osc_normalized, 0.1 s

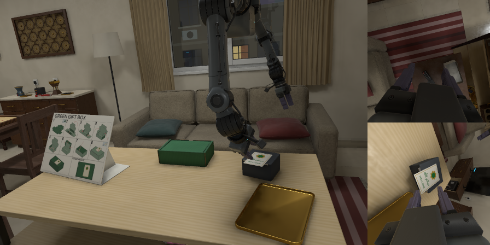R 129 -532 145, 22 68 -70, 28 65 71, 44. L 263 215 122, 34 -10 -94, -36 -93 -4, 70. Base. Camera 244 -1453 545, -36 89 -29, 93 34 -10

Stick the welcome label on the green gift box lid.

[-0.008, -0.013, -0.004, -0.004, -0.011, 0.010, 0.06, 0.000, 0.000, 0.000, 0.000, 0.000, 0.000, -0.49, 0.000, 0.000, 0.000]
